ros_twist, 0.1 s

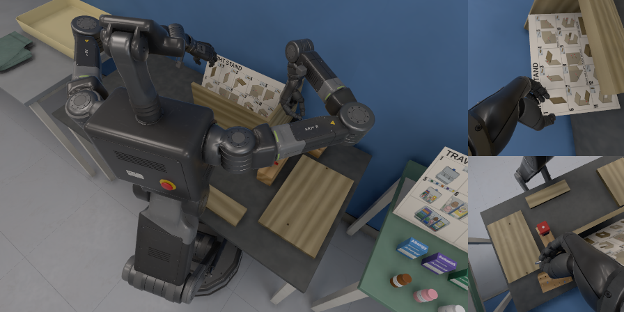R 351 -362 330, -13 -67 -73, -37 72 -59, 0, tips 16 41 124, 24 54 125, 6 54 125, -10 42 58, -22 41 53. L 588 112 272, 46 22 -86, -28 95 9, 34, tips 15 -22 124, 21 -72 126, 4 -71 125, -13 -72 122, -28 -74 109. Base. Camera -371 -337 1050, 54 17 -83, 31 -95 0

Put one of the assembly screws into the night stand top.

right_twist: {linear: {x: -0.041, y: 0.096, z: 0.002}, angular: {x: -0.36, y: 0.02, z: 0.67}}
right_gripper: {position: 0.000}
right_thumb: {thumb_x: 0.000, thumb_y: 0.000, thumb_z: 0.000}
right_index: {index_x: 0.000, index_y: 0.000, index_z: 0.000}
right_middle: {middle_x: 0.000, middle_y: 0.000, middle_z: 0.000}
right_ring: {ring_x: 0.000, ring_y: 0.000, ring_z: 0.012}
right_little: {little_x: 0.000, little_y: 0.000, little_z: 0.000}
left_twist: {linear: {x: 0.000, y: 0.000, z: 0.000}, angular: {x: 0.00, y: 0.00, z: 0.00}}
left_gripper: {position: 0.035}
left_thumb: {thumb_x: 0.000, thumb_y: 0.000, thumb_z: 0.000}
left_index: {index_x: 0.000, index_y: 0.000, index_z: 0.000}
left_middle: {middle_x: 0.000, middle_y: 0.000, middle_z: 0.000}
left_ring: {ring_x: 0.000, ring_y: 0.000, ring_z: 0.000}
left_little: {little_x: 0.000, little_y: 0.000, little_z: 0.000}
cmd_vel: {linear: {x: 0.000, y: 0.000}, angular: {z: 0.00}}
